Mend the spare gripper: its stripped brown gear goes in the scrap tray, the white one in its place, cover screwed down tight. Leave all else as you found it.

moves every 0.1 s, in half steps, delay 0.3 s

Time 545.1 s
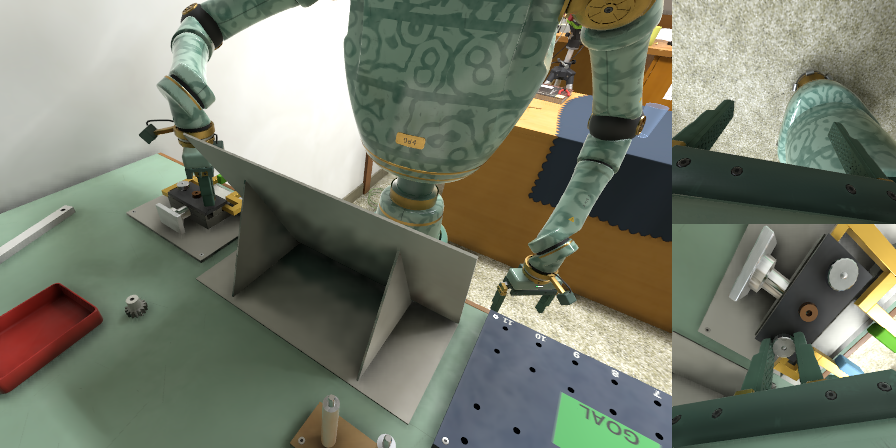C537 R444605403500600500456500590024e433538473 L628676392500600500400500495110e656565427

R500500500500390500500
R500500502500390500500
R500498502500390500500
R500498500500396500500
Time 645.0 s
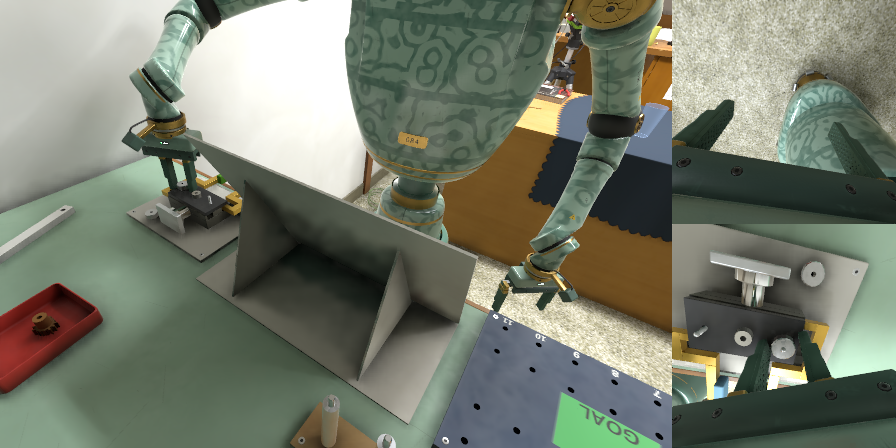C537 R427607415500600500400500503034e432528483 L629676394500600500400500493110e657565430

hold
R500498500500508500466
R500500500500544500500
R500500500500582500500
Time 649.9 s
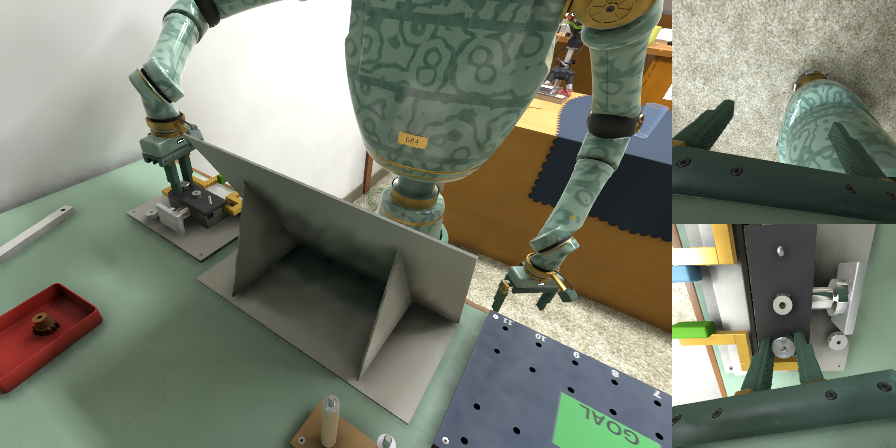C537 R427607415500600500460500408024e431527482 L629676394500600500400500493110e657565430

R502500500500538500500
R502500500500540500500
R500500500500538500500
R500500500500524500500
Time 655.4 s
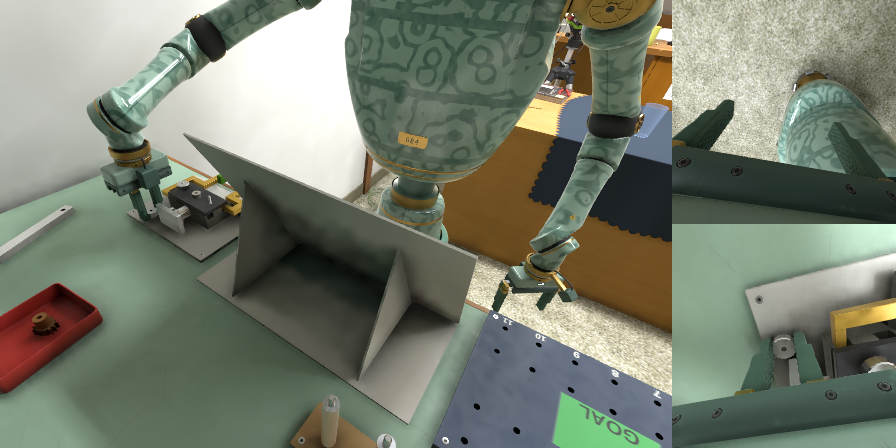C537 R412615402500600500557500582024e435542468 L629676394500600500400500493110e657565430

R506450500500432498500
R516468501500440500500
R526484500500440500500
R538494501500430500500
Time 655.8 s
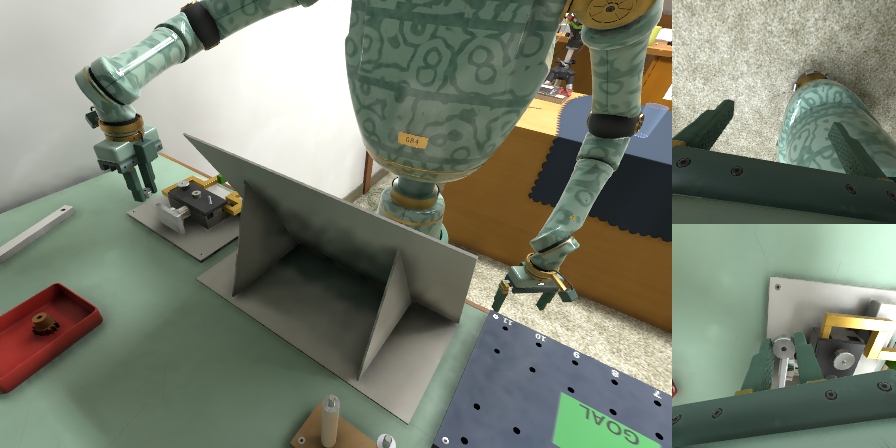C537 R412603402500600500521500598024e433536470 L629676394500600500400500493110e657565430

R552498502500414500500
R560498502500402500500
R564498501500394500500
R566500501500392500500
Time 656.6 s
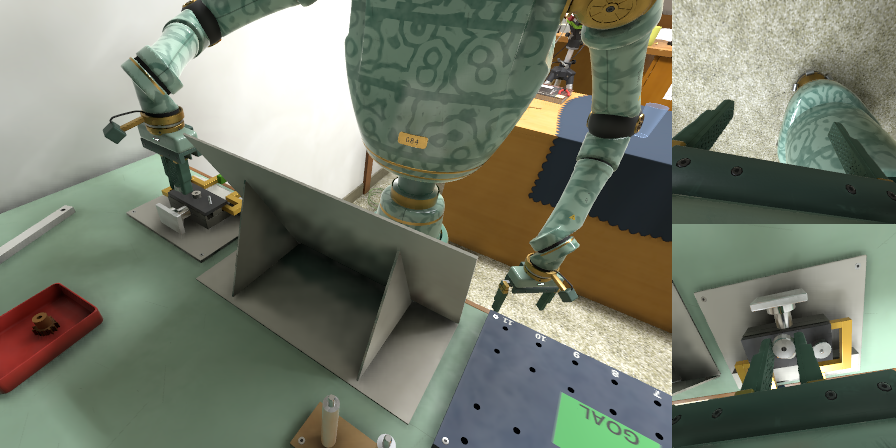C537 R433599402499600500411500546024e433535474 L629676394500600500400500493110e657565430

R526502500500450500500
R514504501500464500500
R504506500500468500500
R500504500500476498500
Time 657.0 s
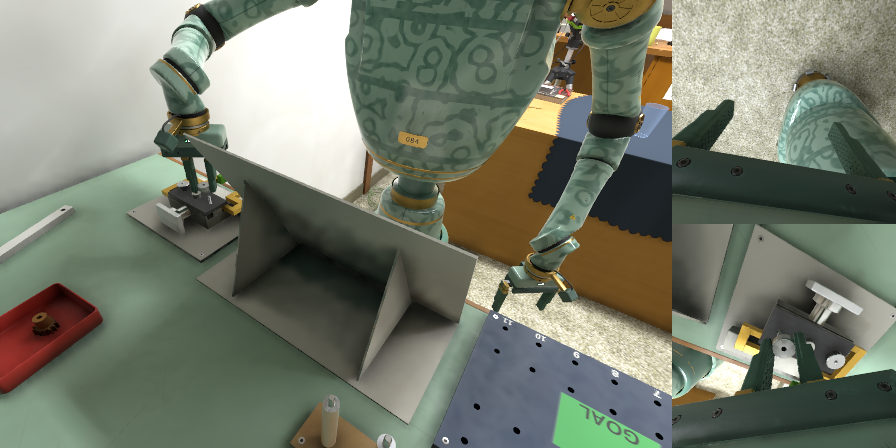C537 R443599403500600500401500487024e434538474 L629676394500600500400500493110e657565430

R500502500500488500500
hold
R500498500
hold
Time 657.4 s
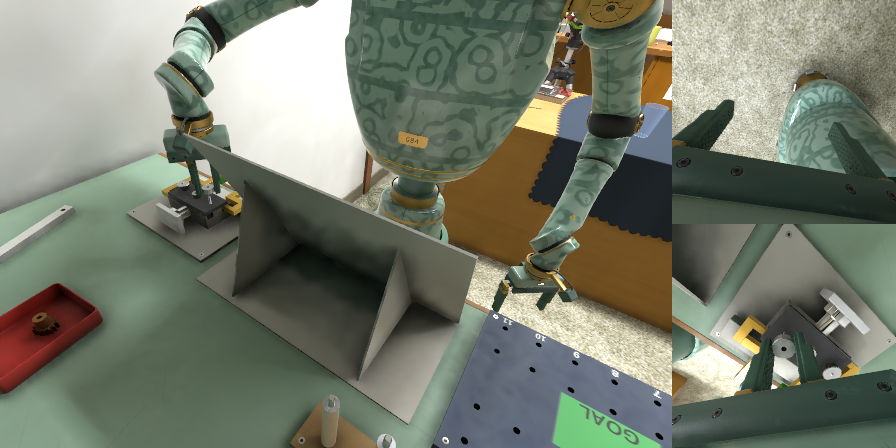C537 R444601403501600500406501467024e434539474 L629676394500600500400500493110e657565430

R498500500
R498506500
R498510500
R500510500
R500508500
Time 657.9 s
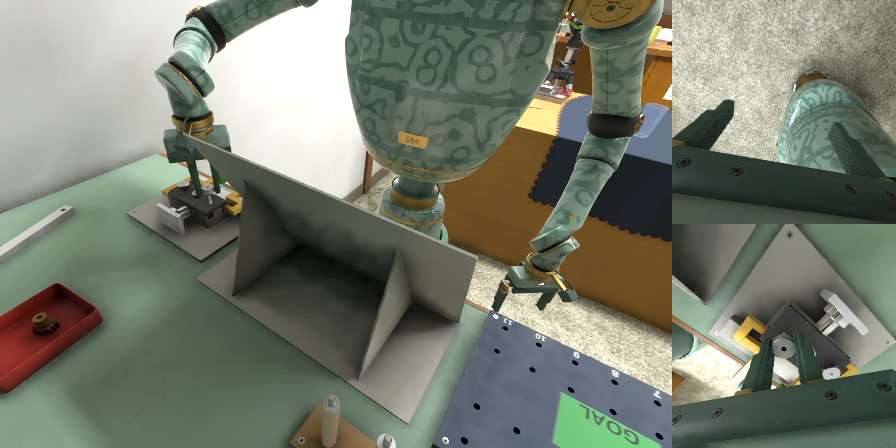C537 R444601403500600500406500467024e434539474 L629676394500600500400500493110e657565430

R500508502
R502510502
R502510500
R500510500
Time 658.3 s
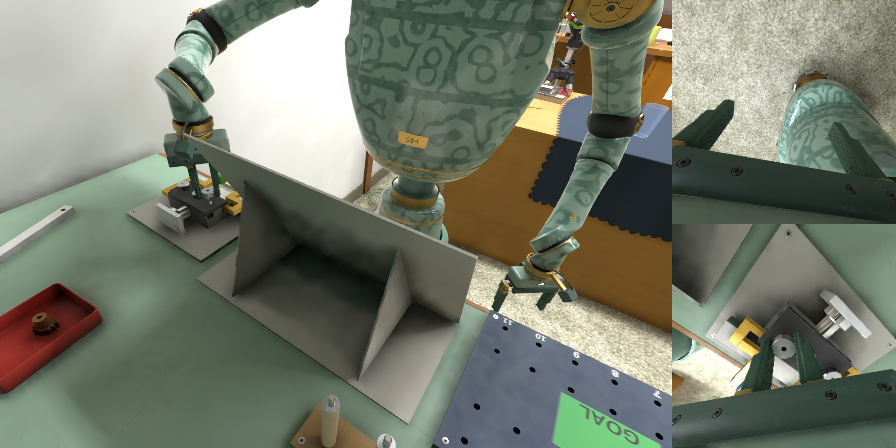C537 R444603403500600500406500467024e435540474 L629676394500600500400500493110e657565430

R500510500
R500506500
R500502500
hold
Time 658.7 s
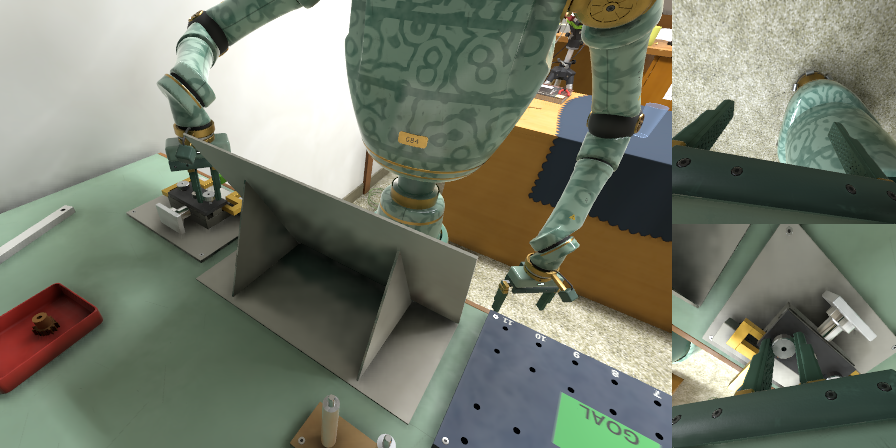C537 R444605403500600500406500467024e435541474 L629676394500600500400500493110e657565430

hold
R500502500500546500500
R500502500500592500500
R500502502500610500500
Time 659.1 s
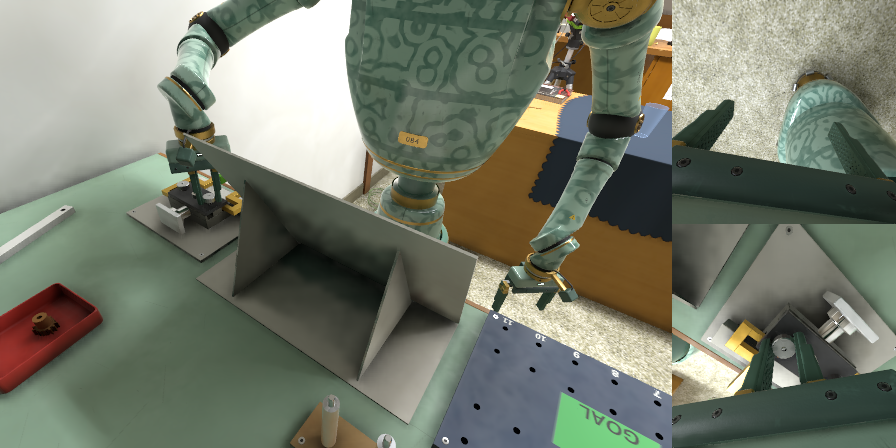C537 R444606403500600500406500467024e436541474 L630676394500600500400500493110e657565430

R500502502500612500500
R500502502500612498500e502506502
R500502500500612498500
R500502500500610500500
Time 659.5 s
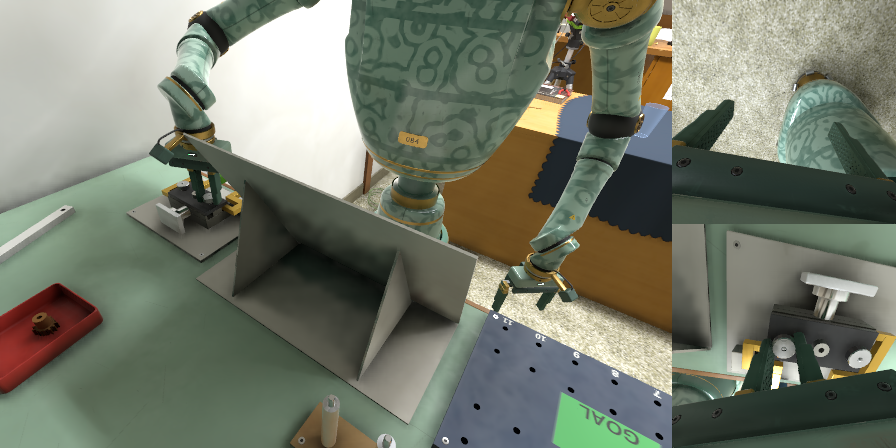C537 R444606403500600500405500530024e435541473 L630676394500600500400500493110e657565430

R500502500500612500500
R500502502500612498500
R500502502500612498500
R500502502500612498500
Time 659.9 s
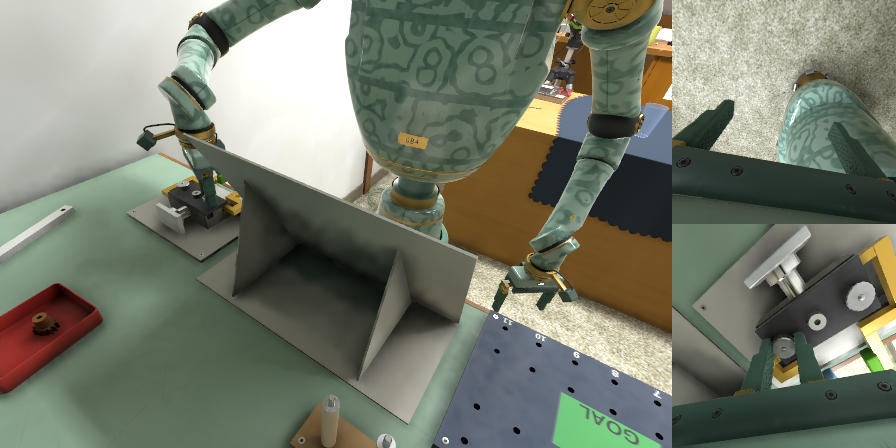C537 R444606403500600500458500591024e435541474 L630676394500600500400500493110e657565430

R500502502500612500500
R500502502500612500500
R500502502500612498500e504506500
R500502502500610498500
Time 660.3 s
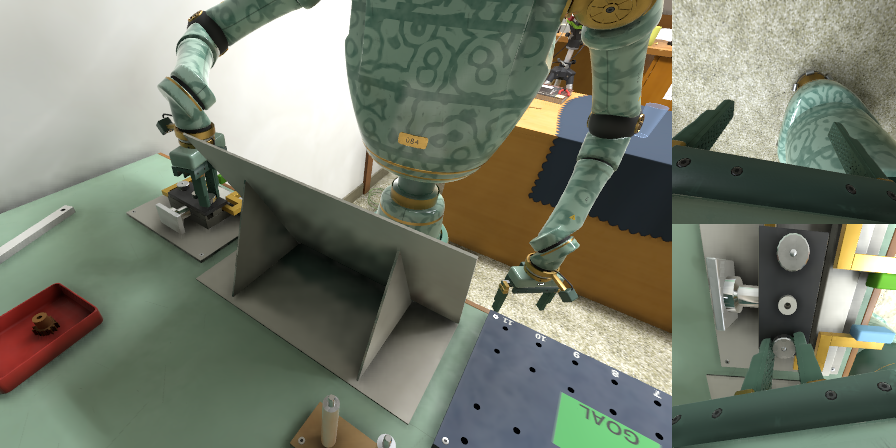C537 R444606402500600500539500592024e435541474 L630676394500600500400500493110e657565430

R500502502500610498500
R500502502500612498500
R500502502500612498500
R500502502500612498500
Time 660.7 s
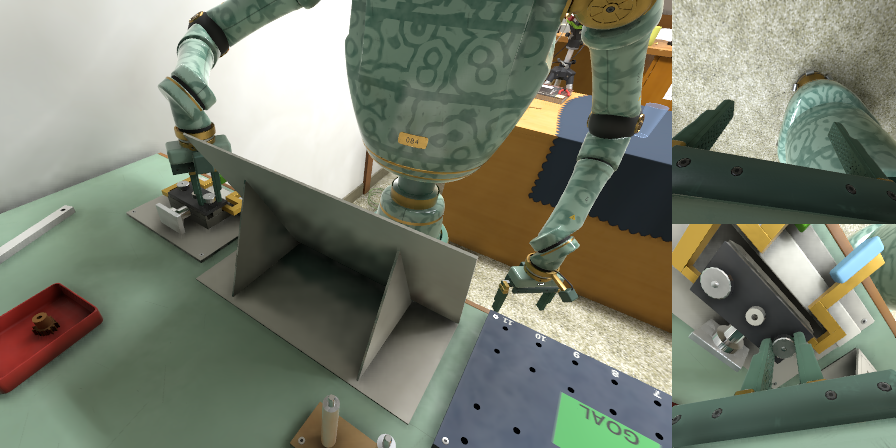C537 R444606402500600499594500533024e435541474 L630676394500600500400500493110e657565430

R500502502500612498500
R500502502500612498500
R500502502500610498500
R500502502500610498500
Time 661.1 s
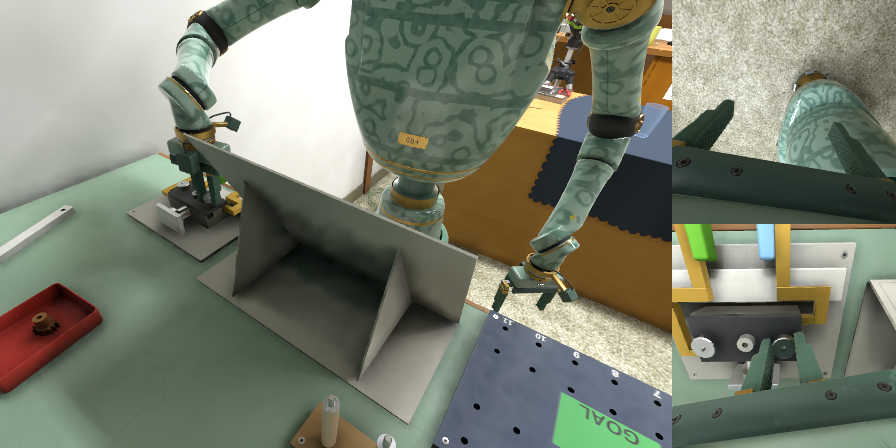C537 R444606402499600500588500452024e435541474 L630676394500600500400500493110e657565430

R500502502500612498500e504506502
R500502500500612498500
R500502500498604498500
R500502500498566500500
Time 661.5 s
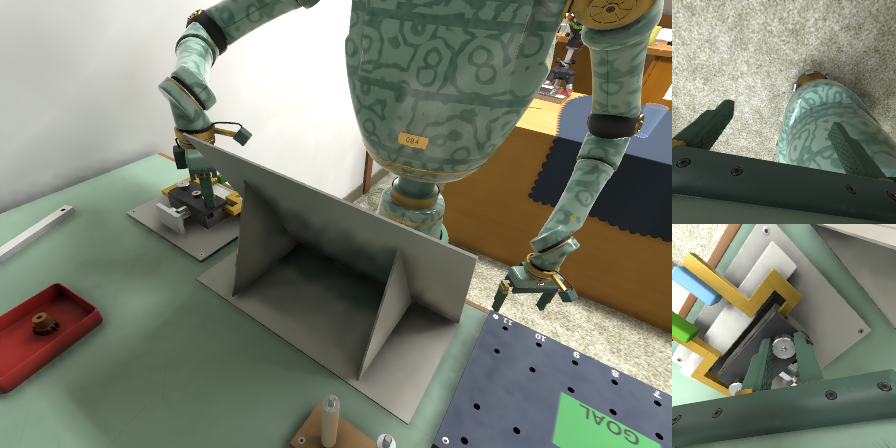C537 R444606403500600500524500403024e435540473 L630676394500600500400500493110e657565430

R500502502500524500500
hold
hold
R500502500500454500510
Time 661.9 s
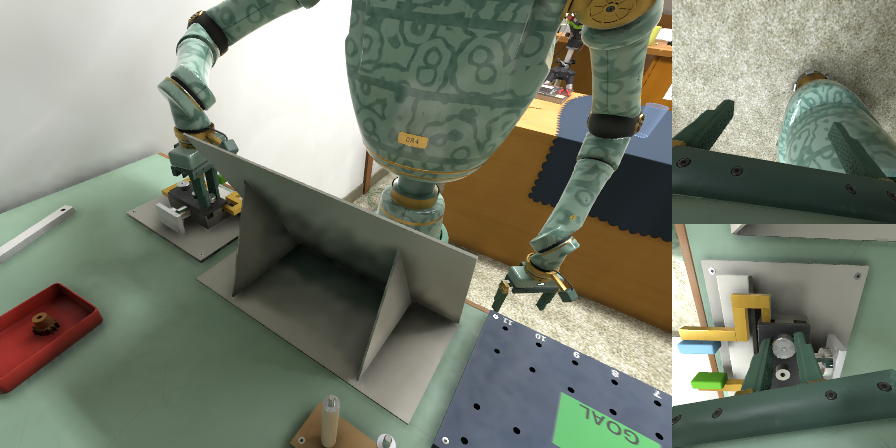C537 R444606403500600500465500406024e435541473 L629676394500600500400500493110e657565430

R500502500500406500509
R500500500500388500500
R500496500500390500500
R500496500500390500500
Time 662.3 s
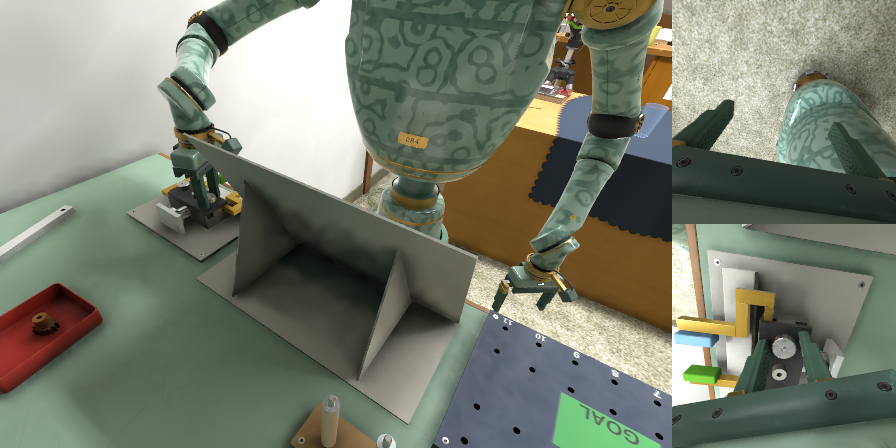C537 R444606403500600500486500401034e435541473 L629676394500600500400500493110e657565430

R500498500498388500500
R500500500498388500500e504506502
R500500500500390502500
R502500500500390502500
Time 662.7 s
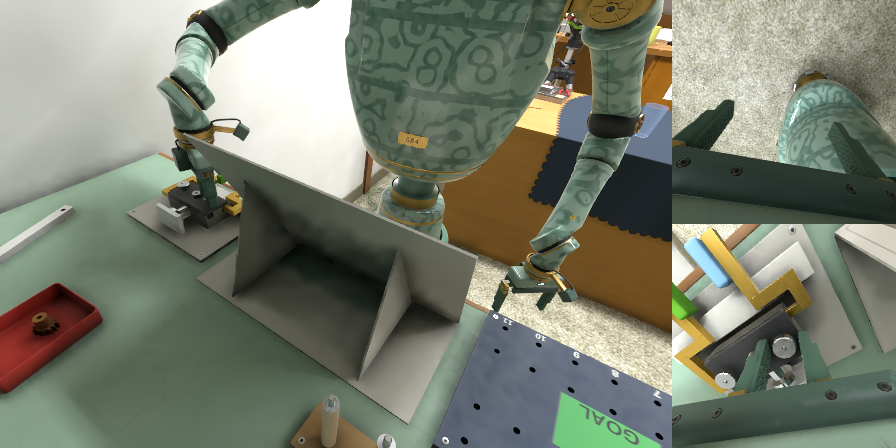C537 R444606403500600500564500423033e435540473 L629676394500600500400500493110e657565430

R500498500500388500500
R500498502500388500500
R500500502500390502500
R500500500500390502500
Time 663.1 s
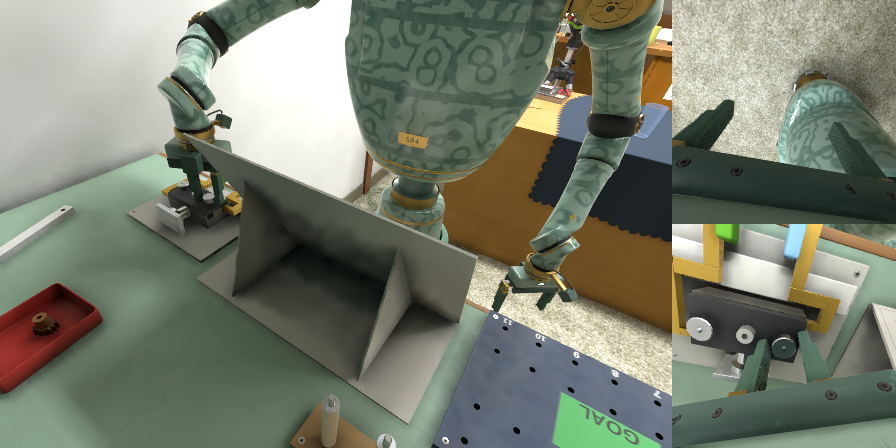C537 R444606402500600500600500496033e435541473 L629676394500600500400500493110e657565430

R500500500500390500500
R500500500500390500500e504506502
R500500500500390500500
R500500500500388500500
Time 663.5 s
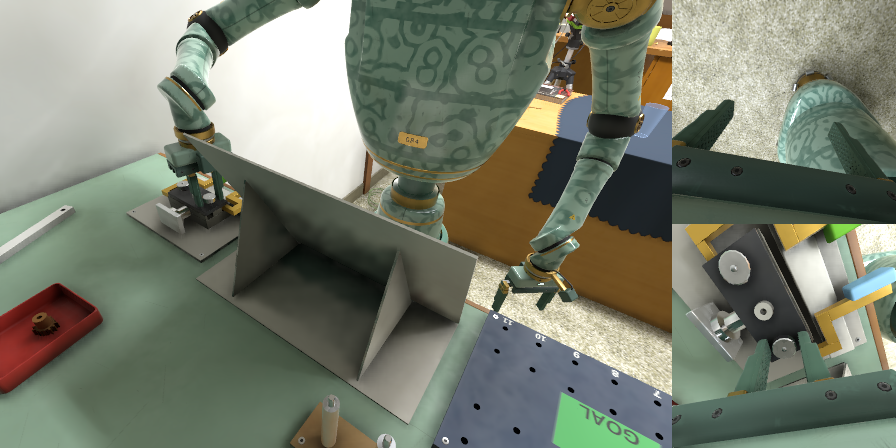C537 R444606403500600500570500572033e435541473 L629676394500600500400500493110e657565430

R500498500498388502500
R500498500498390502500
R500498500500390500500
R500500500500390500500
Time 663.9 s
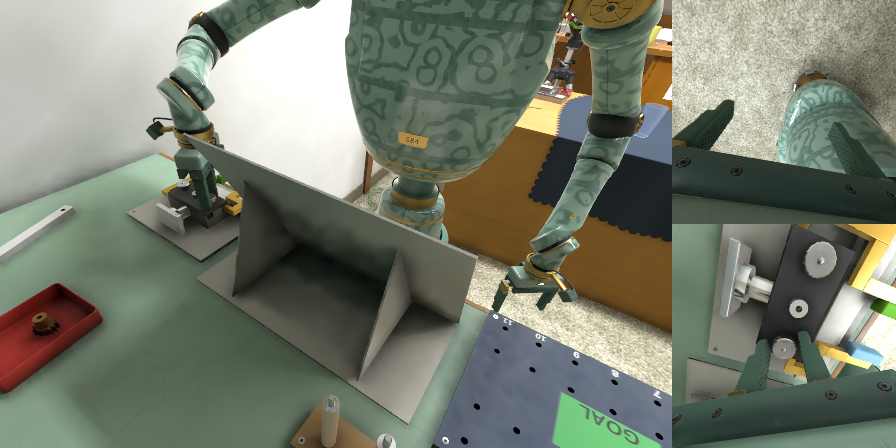C537 R444606402500600500494500600033e436541473 L629676394500600500400500493110e657565430

R500500500500390500500e502506502
R500500502500390500500
R502500500498388500500
R500498500498388500500
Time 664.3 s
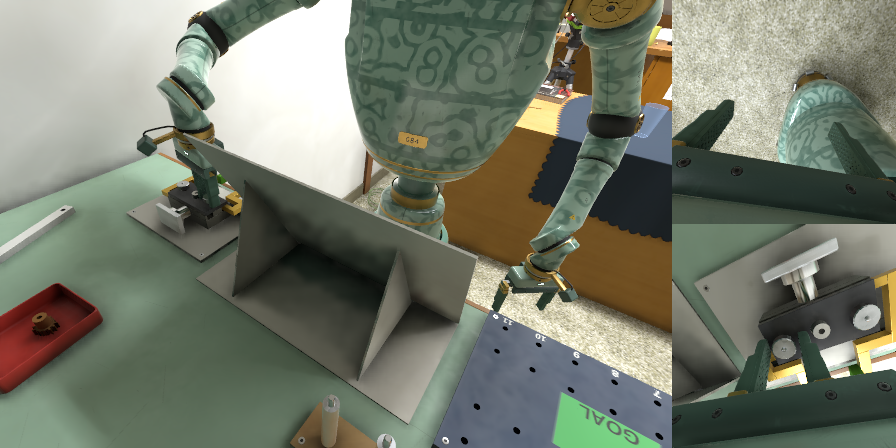C537 R444606402500600500422500563033e435541473 L629676394500600500400500493110e657565430

R500498500500398502500
R500500500500436502500
R500500500500476500500
hold
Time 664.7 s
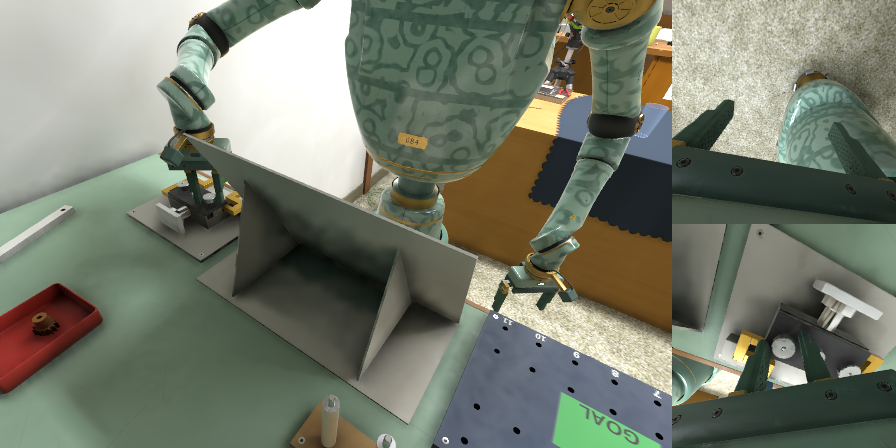C537 R444606403500600500401500485033e436542474 L630676394500600500400500493110e657565430

hold
R500500500500548500467
R500500500500594500500
R500500500500610500500e502504502
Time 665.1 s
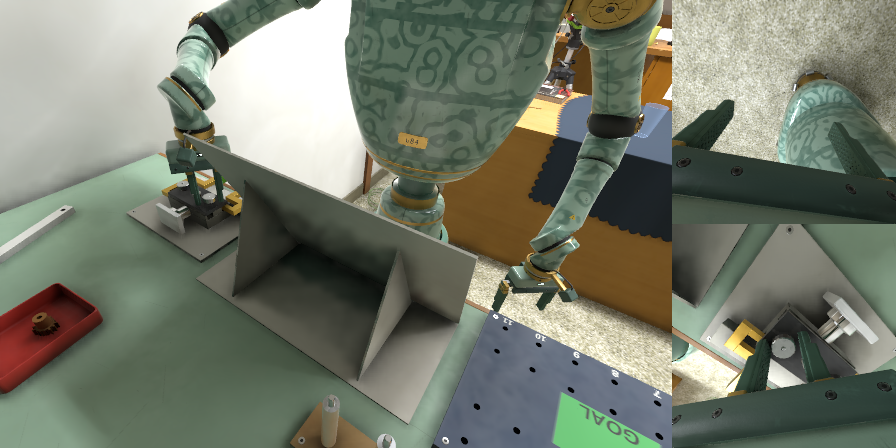C537 R444606403500600500406500466033e436541473 L629676394500600500400500493110e657565430

R500500500500610500500
R500500500500612500500
R500500500500612500500
R498500500500610498500
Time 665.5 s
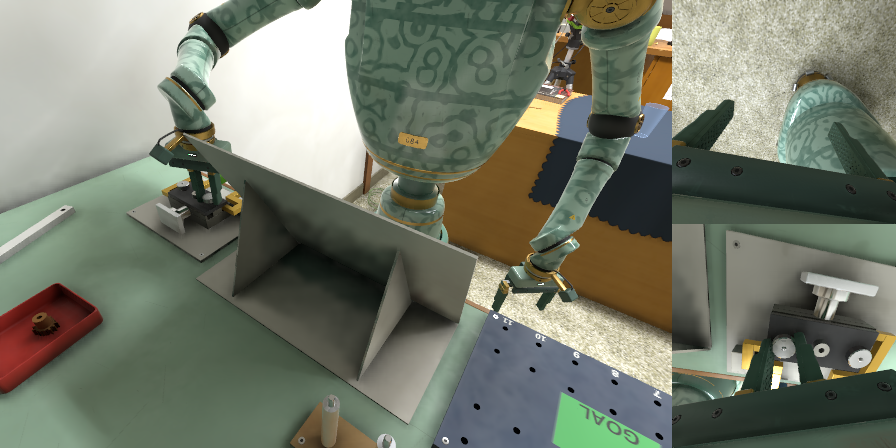C537 R444606403500600500405500530024e436542474 L629676394500600500400500493110e657565430

R498500500500610498500
R498500500500612500500
R498500500500612500500e504504502
R498500500500610500500
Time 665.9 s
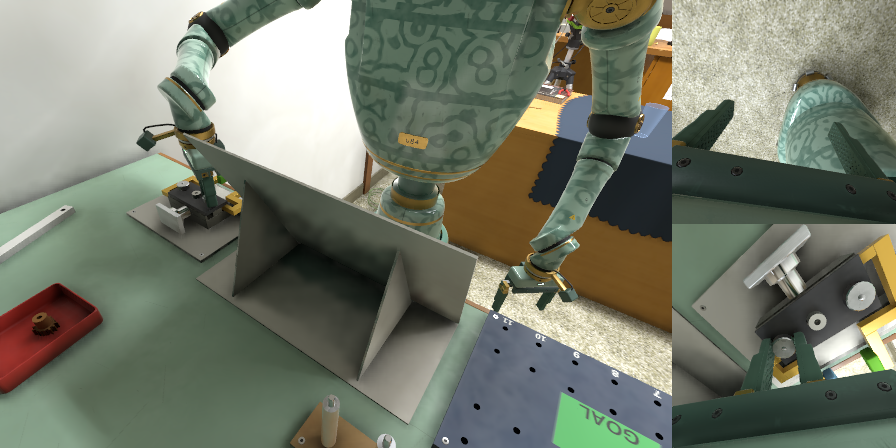C537 R444606403500600500468500595024e435541473 L630676394500600500400500493110e657565430

R498500500500610500500
R498500500500610500500
R498500502500612500500
R498500502500612500500
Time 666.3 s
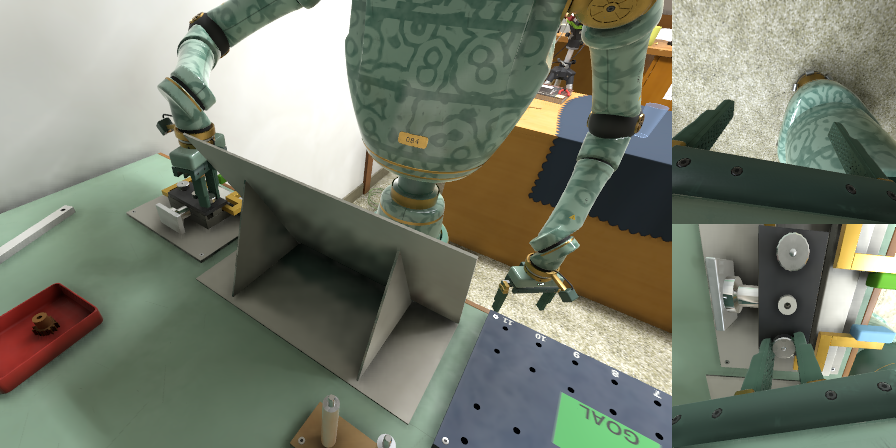C537 R444606402500600500548500587024e436541473 L630676394500600500400500493110e657565430

R498500502500610498500
R500500502500610498500
R500500502502612498500
R500500502502610498500e502504500
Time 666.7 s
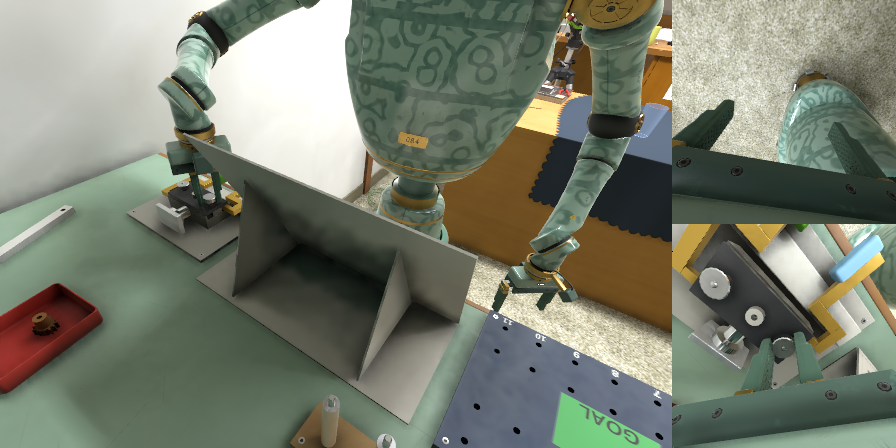C537 R444606402500600499597500523024e435541474 L630676394500600500400500493110e657565430

R500500502500610498500
R500500502500610500500
R500500502500612498500
R500500500500612498500
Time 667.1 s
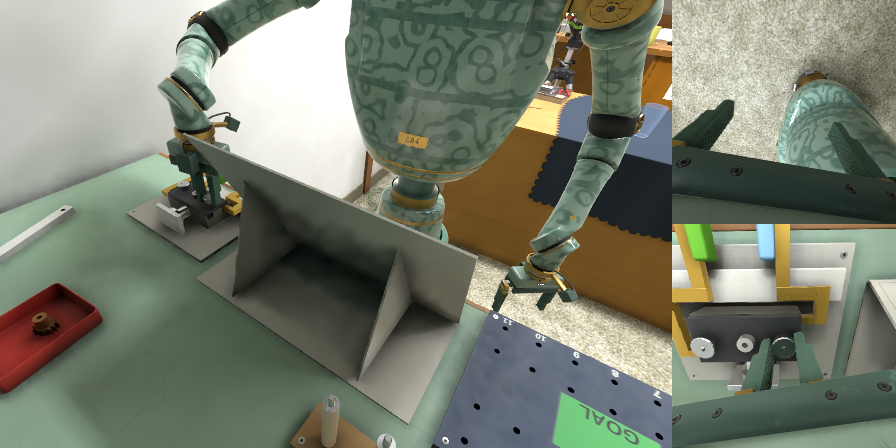C537 R444606402500600500588500452024e435541473 L629676394500600500400500493110e657565430

R500500500500610498500
R500500500500610500500
R500500500500604500500
R500500500500564500500
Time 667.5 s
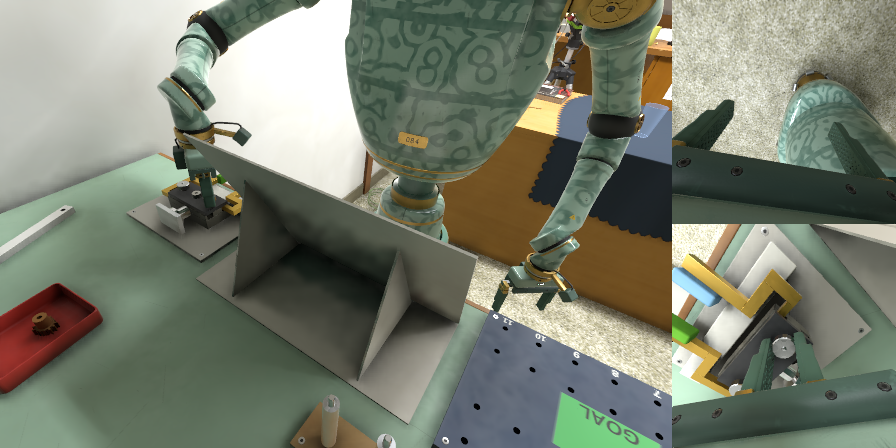C537 R444606402500600500523500403024e435541473 L630676394500600500400500493110e657565430

R500500500500522500500
R500500500500504500500
hold
R500500500500492500510
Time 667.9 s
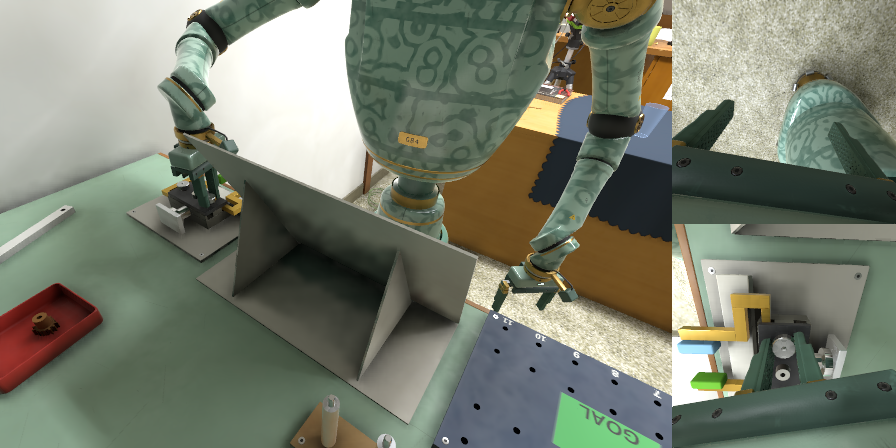C537 R444606403500600500465500406024e435540473 L629676394500600500400500493110e657565430

R500500500500454500509e504506502
R500500500500412500500
R500500500500392500500
R500500500500390500500
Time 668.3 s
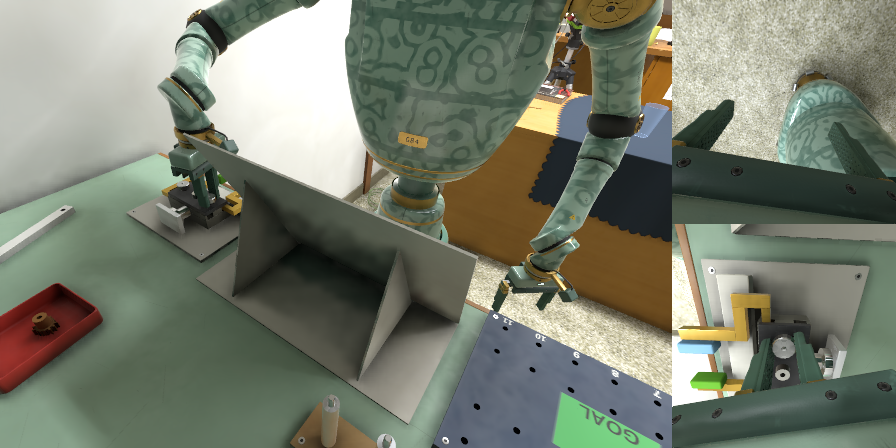C537 R444606403500600500470500404034e435540473 L629676394500600500400500493110e657565430

R500500502500390500500
R500500502500388500500
R500498500500388500500
R500498500500390500500e502506500
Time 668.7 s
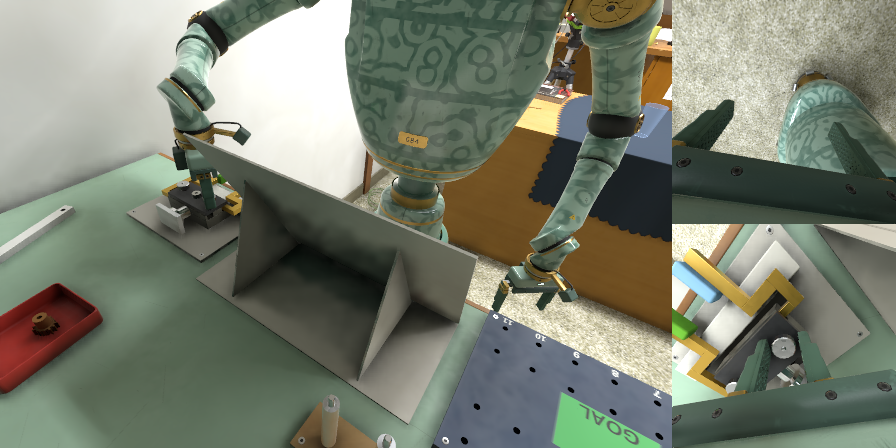C537 R444606402500600500547500412033e435541473 L629676394500600500400500493110e657565430

R500500500498390502500
R502500500498390502500
R500498500500388500500
R500500500500388500500
